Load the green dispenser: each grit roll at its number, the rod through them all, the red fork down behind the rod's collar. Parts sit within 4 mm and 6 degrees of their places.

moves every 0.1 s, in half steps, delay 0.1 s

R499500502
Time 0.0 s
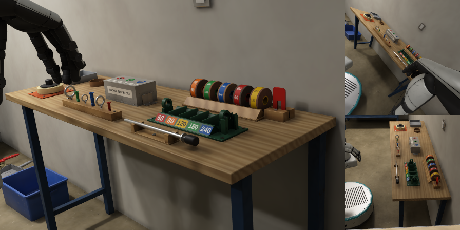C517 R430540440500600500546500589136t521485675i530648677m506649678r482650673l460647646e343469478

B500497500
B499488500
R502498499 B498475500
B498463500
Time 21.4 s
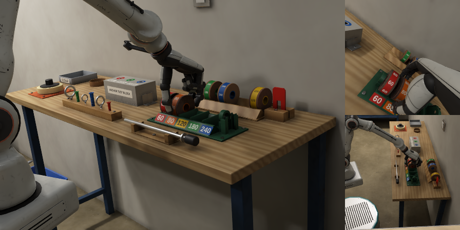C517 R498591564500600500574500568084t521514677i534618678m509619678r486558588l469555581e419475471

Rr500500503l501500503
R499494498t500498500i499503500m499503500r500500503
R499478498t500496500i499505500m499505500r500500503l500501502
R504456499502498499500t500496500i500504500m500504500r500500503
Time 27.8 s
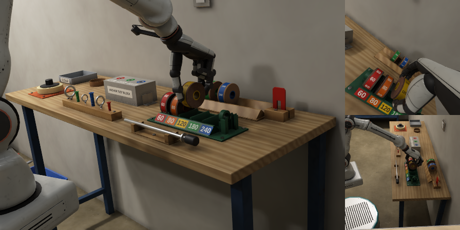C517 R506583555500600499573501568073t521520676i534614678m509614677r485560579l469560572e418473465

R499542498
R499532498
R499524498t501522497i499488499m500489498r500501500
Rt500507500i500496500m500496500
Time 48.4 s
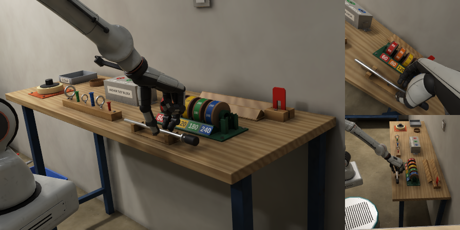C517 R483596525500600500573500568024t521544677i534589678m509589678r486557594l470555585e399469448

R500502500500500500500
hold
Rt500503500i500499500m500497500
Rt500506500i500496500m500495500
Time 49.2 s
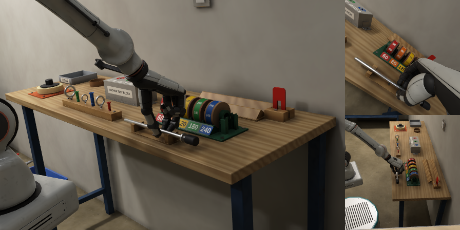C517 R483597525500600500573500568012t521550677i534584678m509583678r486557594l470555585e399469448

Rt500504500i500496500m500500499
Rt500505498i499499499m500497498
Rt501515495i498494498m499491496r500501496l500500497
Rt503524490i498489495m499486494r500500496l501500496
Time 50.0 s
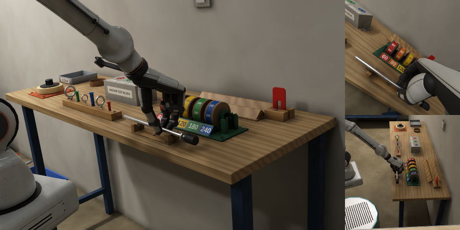C517 R484592524500600500573500568006t521554676i534581677m509581678r486557587l470557578e397469446

R554468463r500501496l500501497
R576482448
R588494440r499501496l500501497
R594500436
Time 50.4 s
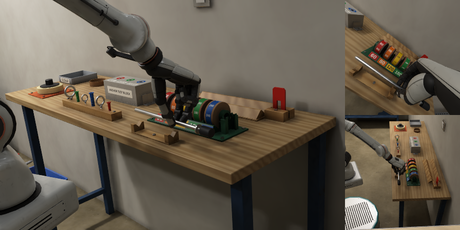C517 R501588513499600501573500568006t521554676i534581677m509581678r486558582l470558575e401469449

R593502434r499501497l500501497
R593502434
R591500435r500502498l500501499
R592500437
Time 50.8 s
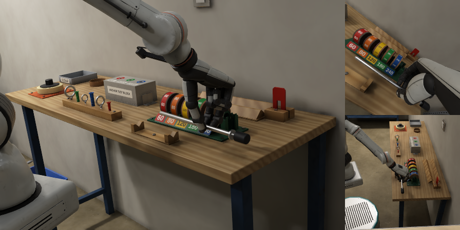C517 R519589501499600501573500568006t521554676i534581677m509581678r486559580l469559573e414471451

R592500437
R591500435
R594498436
R596500444
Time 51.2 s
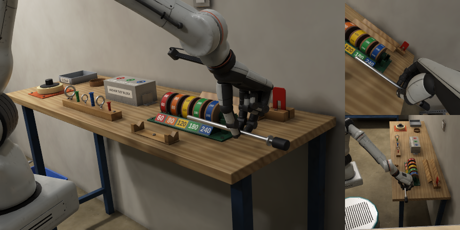C517 R540589487499600501573500568006t521554676i534581677m509581678r486560580l469559572e430475450

R597502456
R597506490
R592508522
R571508541
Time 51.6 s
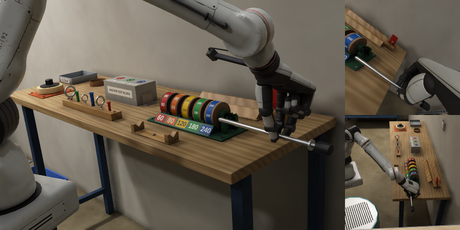C517 R561591484498600501573501568006t521554676i534581677m509581678r486560580l469559572e447484450

R546504543
R519498528
hold
hold
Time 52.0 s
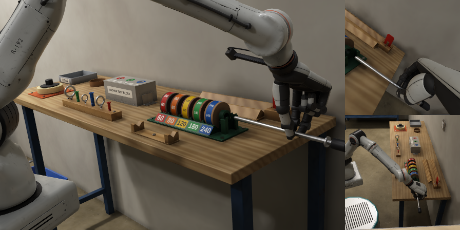C517 R568592489499600500573501568006t521554676i534581677m509581678r486560580l469559572e453488452

hold
R498498501
hold
R493498506
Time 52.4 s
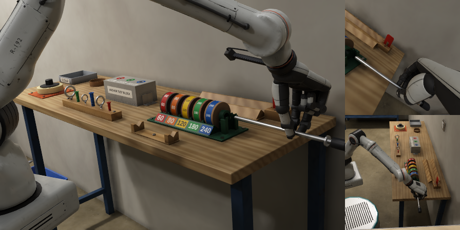C517 R568592490500600500573500568006t521554676i534581677m509581678r486560580l469559572e452488452

R484494517497498497500
R478494523
R476496526
R478496523
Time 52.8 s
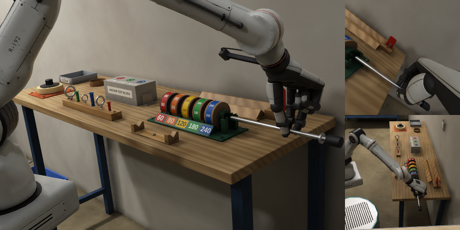C517 R564591494501600499573500569006t521554676i534581677m509581678r486560580l469559572e449486454

R477496521
R474496525
R471496530
R467498535
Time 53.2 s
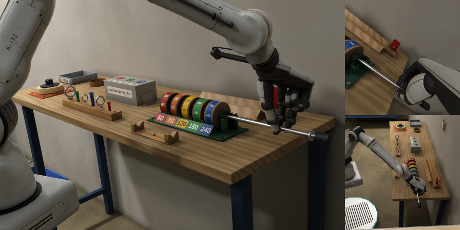C517 R559591499501600499573500568006t521554676i534581677m509581678r486560580l469559572e446484456

R460498541
R457496544
R455496545
R457496544
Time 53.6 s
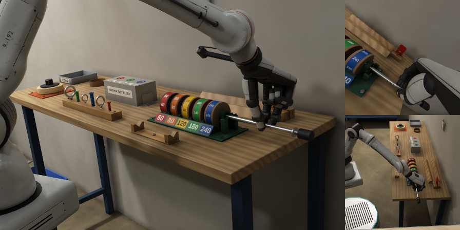C517 R549591510501600499573500569006t521554676i534581677m509581678r486560580l469559572e440481458

R457498544
R458498542
R460498539
R465496536
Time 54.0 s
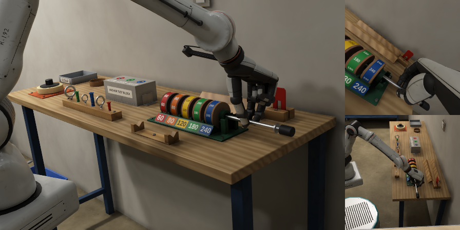C517 R542591518501600499573500568006t521554676i534581677m509581678r486560580l469559572e435478460

R471498530
R482498518t501513496i499494498m499493497
R492498507t500501500i500500501m500499500
R496498501t500499500i500501500m500501500
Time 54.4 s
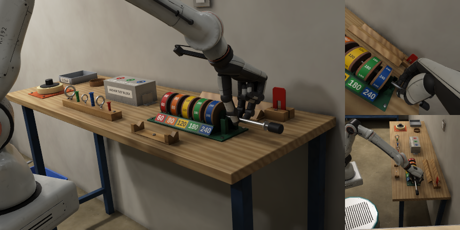C517 R538591522501600499573500569008t521553676i534582678m509582678r486560580l469559572e433477461

Rt500499500i500502500m500502500
Rt500499499i500502499m500502499
Rt500498500i500503500m500503500
Rt500497500m500503500
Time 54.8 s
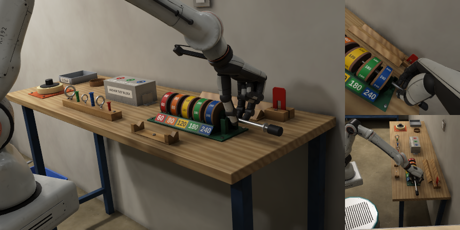C517 R538591522501600499573500569013t521551676i534584677m509584678r486560580l469559572e433477461

Rt500496500m500503500r500499502l501498503
Rr500499505l501497504
Rt500498500i500501500r500496507l501497508
R506498492t500494500i500506500m500505500r500498509l500500505
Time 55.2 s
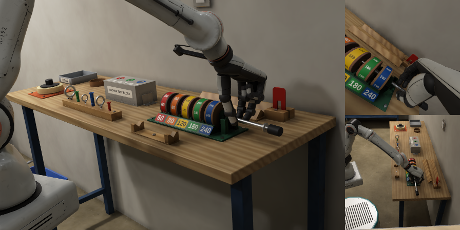C517 R538591522501600499573500569019t521547676i534586677m509587678r486557586l469556579e433477461

R516498478t500491500i500509500m500508500l500500503
R526498467r500501505l500500502
R529498464r500500503l500500502
R536498460l501500502
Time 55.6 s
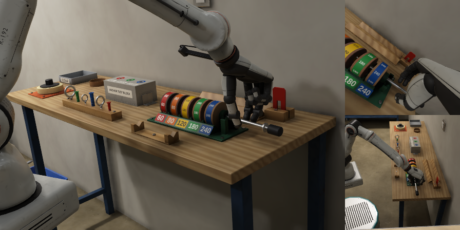C517 R543591516501600499573500569035t521538676i534594677m509595678r486557592l469556582e436479460

R544500451r500500501l501500502
R552500443
R554498438501500502500l500499502
R554498436
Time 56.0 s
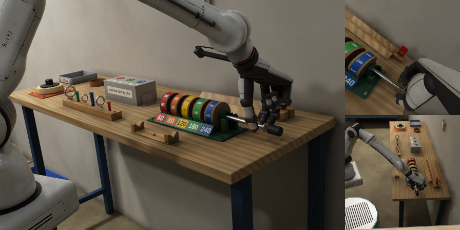C517 R554592505500600499573500569036t521538676i534595677m509595678r486557593l470556584e443482457

R556498435
R544502439502502499500
R526506442l501500500
R503508449
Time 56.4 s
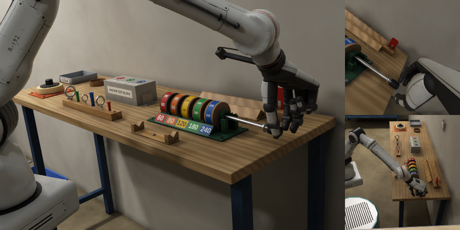C517 R564593490499600501573500568036t521538676i534595678m509595678r486557593l470555585e450486453

R481510464
R475508478
R485504492
hold
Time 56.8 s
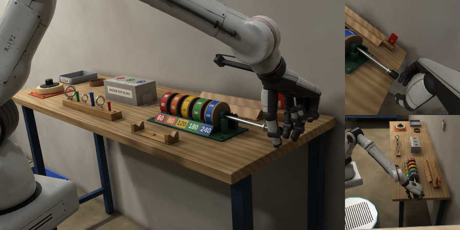C517 R561594486500600501573500568036t521538676i534595677m509595678r486557593l470555585e448485451

R498498501
hold
hold
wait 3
R490496509
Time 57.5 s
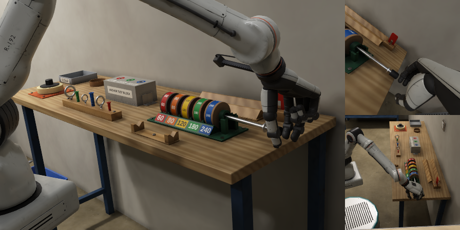C517 R561594486500600500573500568036t521538676i534595677m509595678r486557593l470555585e448485451

R483494520
R475492528
R468492533
R461490537i500501501
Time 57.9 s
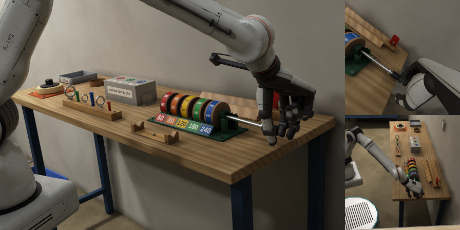C517 R557594491500600500573500568036t521538676i534595677m509595678r486557593l470555585e444482453

R459490537
R459490537
R460492539
R460494539
